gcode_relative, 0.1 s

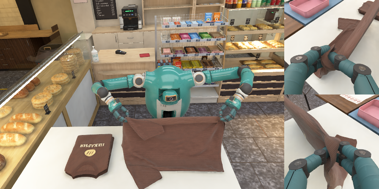R 467 -291 1152, 49 67 -56, 81 -59 0, 0, tips 0 -7 146, 12 4 148, -12 2 146. L 463 288 1149, 48 -66 -58, -81 -58 -1, 0, tips 0 2 145, 12 -10 150, -12 -13 143. Base. Camera 1369 -116 1910, -84 -6 -54, -4 100 -5

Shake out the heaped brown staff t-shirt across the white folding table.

G4 P0
